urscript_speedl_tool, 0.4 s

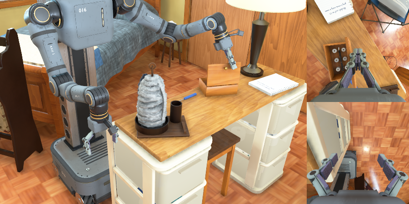R -191 767 956, 0 100 0, -78 0 -63, 106. L 388 598 1374, 44 88 -17, 8 -23 -97, 0. Camera 1462, 0 51 86, 100 -1 0

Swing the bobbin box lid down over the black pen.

speedl(in_tool([0.000, 0.000, 0.000, 0.00, 0.00, 0.00]), a=5) # right
rq_move(0) # right
speedl(in_tool([-0.018, -0.134, 0.011, 0.23, -0.16, 0.08]), a=5) # left
rq_move(255) # left
